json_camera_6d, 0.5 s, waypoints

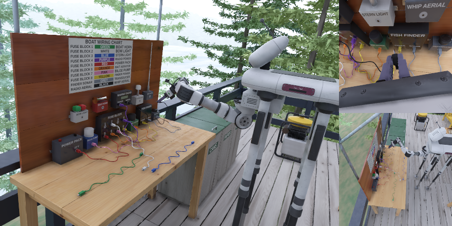R -72 -92 1901, -76 55 34, 23 -26 94, 13. Base. Camera 732, 11 -95 -30
{"arm": {"position": [-0.072, -0.092, 1.901], "rotation": [-0.609, -0.790, -0.075, 0.228, -0.264, 0.937], "gripper": 0.013}, "base": [0.000, 0.000, 0.000]}

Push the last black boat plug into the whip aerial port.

{"arm": {"position": [-0.090, -0.125, 1.973], "rotation": [-0.530, -0.841, 0.110, 0.502, -0.206, 0.840], "gripper": 0.000}, "base": [0.000, 0.000, 0.000]}
